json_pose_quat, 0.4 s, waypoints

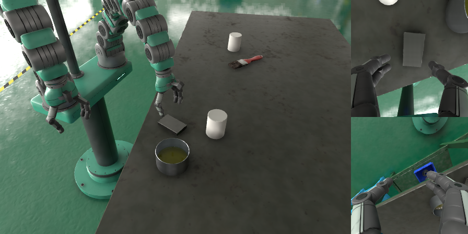R 428 -464 180, 1 1 -100, 24 97 1, 71, tips 0 -44 145, 12 44 147, -12 44 147. L 634 -170 93, 14 0 -99, -24 -97 -3, 80, tips 0 49 146, 12 -48 147, -12 -48 147. Camera 975 -843 707, -32 68 -66, 91 42 0
{"right": {"position": [0.428, -0.464, 0.180], "rotation": [0.004, 0.123, 0.992, 0.005], "gripper": 0.071, "thumb": [0.000, -0.044, 0.145], "index": [0.012, 0.044, 0.147], "middle": [-0.012, 0.044, 0.147]}, "left": {"position": [0.634, -0.170, 0.093], "rotation": [0.009, -0.990, 0.123, -0.069], "gripper": 0.080, "thumb": [0.000, 0.049, 0.146], "index": [0.012, -0.048, 0.147], "middle": [-0.012, -0.048, 0.147]}}

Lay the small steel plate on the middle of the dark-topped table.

{"right": {"position": [0.383, -0.523, 0.196], "rotation": [0.000, 0.124, 0.992, 0.003], "thumb": [0.000, -0.045, 0.146]}, "left": {"position": [0.647, -0.182, 0.058], "rotation": [0.005, -0.990, 0.121, -0.078], "gripper": 0.081, "thumb": [0.000, 0.050, 0.145]}}
